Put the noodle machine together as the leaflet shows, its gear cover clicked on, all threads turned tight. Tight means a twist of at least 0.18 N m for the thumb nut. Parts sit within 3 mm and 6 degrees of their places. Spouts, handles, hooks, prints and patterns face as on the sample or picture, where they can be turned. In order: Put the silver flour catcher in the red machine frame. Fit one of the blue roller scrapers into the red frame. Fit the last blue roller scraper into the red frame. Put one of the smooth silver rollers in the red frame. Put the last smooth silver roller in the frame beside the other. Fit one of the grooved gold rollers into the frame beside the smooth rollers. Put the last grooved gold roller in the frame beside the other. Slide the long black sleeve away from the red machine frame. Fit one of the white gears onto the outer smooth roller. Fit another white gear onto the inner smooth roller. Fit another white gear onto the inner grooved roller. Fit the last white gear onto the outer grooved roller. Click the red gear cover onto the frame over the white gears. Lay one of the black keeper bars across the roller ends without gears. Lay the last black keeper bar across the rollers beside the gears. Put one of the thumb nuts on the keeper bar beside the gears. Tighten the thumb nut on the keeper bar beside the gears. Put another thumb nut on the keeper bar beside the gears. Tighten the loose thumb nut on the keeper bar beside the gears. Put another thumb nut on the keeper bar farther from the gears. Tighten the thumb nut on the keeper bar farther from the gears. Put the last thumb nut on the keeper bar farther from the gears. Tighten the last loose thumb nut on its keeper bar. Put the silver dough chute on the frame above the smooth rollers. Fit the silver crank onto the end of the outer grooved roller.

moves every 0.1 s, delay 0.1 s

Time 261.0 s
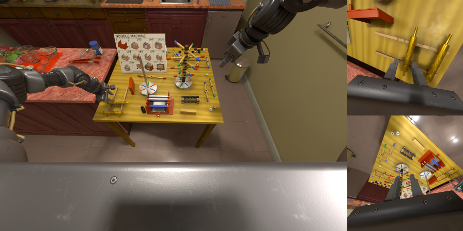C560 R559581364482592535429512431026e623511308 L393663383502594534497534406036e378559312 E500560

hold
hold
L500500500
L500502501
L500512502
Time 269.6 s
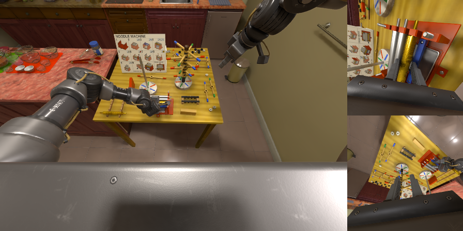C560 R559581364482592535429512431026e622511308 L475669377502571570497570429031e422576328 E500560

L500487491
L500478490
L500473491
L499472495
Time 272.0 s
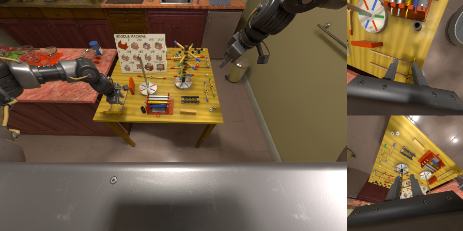C560 R559581364482592535429512431026e623511308 L416649365502597524497524403036e376553311 E500560

L448517493487500501500
L454518493488499501500
L463520494489500500500
L471521495491500500500
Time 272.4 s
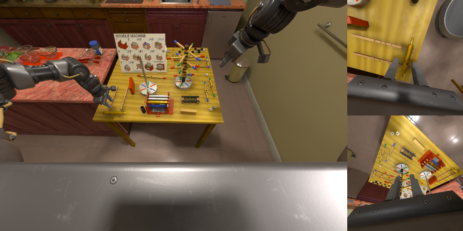C560 R559580364482592535429512431026e623511308 L398655363501600507497507400036e375554310 E500560

L482521497494500500500
L491518499496500501500
L497512499
hold
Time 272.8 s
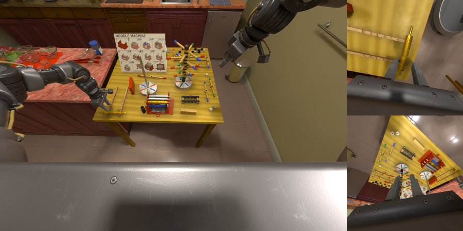C560 R559580364482592535429512431026e623511308 L392662362501600500497500400036e378558312 E500560

L500501499
hold
hold
L500512500
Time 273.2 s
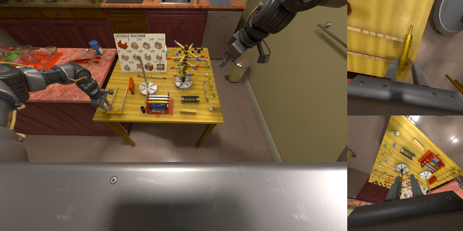C560 R559580364482592535429512431026e623511308 L392663362500600500497500400036e378558312 E500560

L501525501
L501535500
L501534501
L500530500
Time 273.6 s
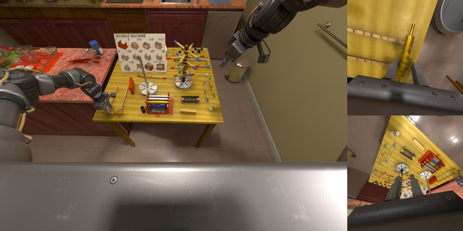C560 R559580364482592535429512431026e622511308 L393674362500600500497500400036e382566314 E500560

L500524500
L500513500500500500500
hold
L500500500
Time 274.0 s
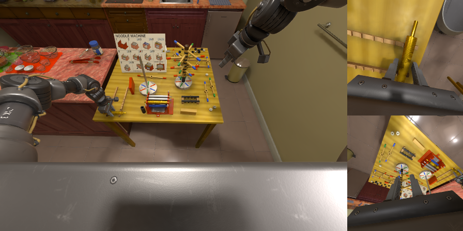C560 R559580364482592535429512431026e623511308 L393680362501600500497500400036e385571315 E500560

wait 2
L500500500500500501464
hold
L500500500500500500500
hold
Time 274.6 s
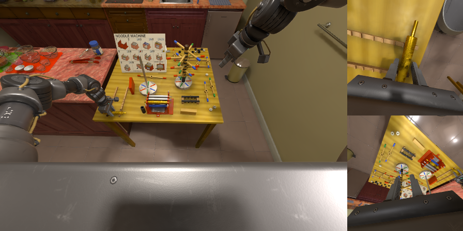C560 R559580364482592535429512431026e623511308 L393680362500600500497500400023e386571315 E500560

hold
hold
L500493500
L500482500
L505467502503500500500
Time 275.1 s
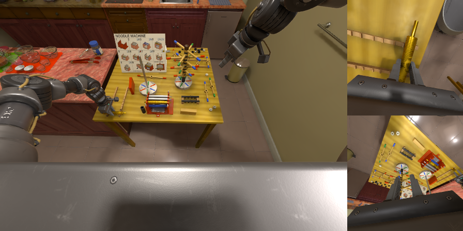C560 R559580364482592535429512431026e623511308 L393679362500600500497500400023e384569314 E500560

L513456505508500500500
L525453508512500499500
L536456510513500499500
L545461512514500499500
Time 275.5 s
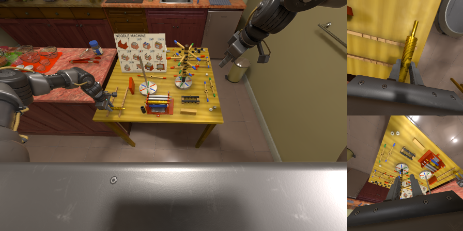C560 R559580364482592535429512431026e623511308 L399663364500599511497511401023e376558310 E500560

L551468512514500499500
L554474511514500499500
L557479509514500499500
L558485506514500500500
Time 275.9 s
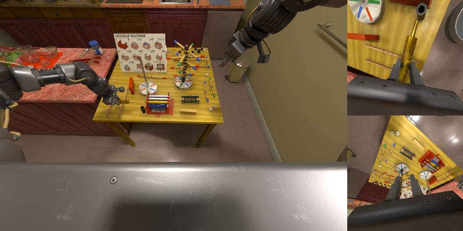C560 R559580364482592535429512431026e622511308 L418651368501596530497530405023e378555312 E500560

L560489504514500499500
L560492503514500499500e530506520
L560494503514500499500e535509521
L561496502515501500500e540512522
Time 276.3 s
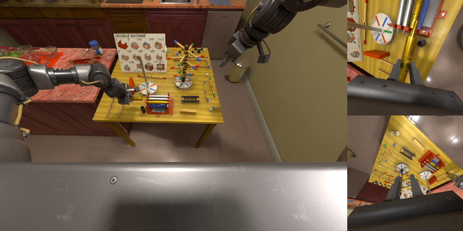C560 R559581364482592535429512431026e623511308 L441648370502588547498547412023e389558320 E500560

L561500500515501500500e544517521
L558502501514500500500e547518520
L553506500513500499500
L544511501512500499500
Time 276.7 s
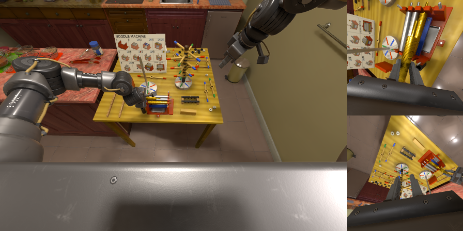C560 R559581364482592535429512431026e622511308 L464648370502578563497563422023e406566327 E500560

L532517500510500500500
L519521500507500500500
L508521500
L502516500
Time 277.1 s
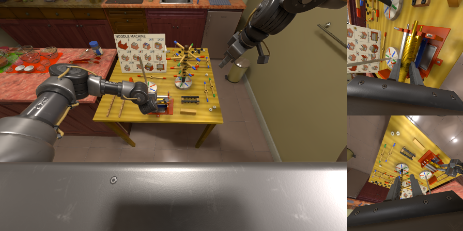C560 R559581364482592535429512431026e622511308 L475655371503570572498572430023e415573328 E500560

L500508500
hold
hold
L500499499501500500500
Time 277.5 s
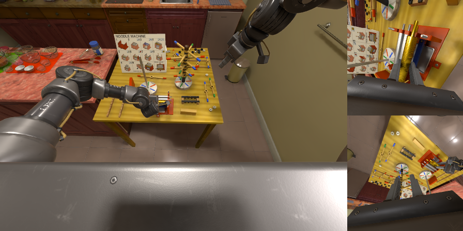C560 R559581364482592535429512431026e623511308 L476658371503570572498572430023e416574328 E500560

hold
hold
hold
L499501500500500503500
L499503500501500506500
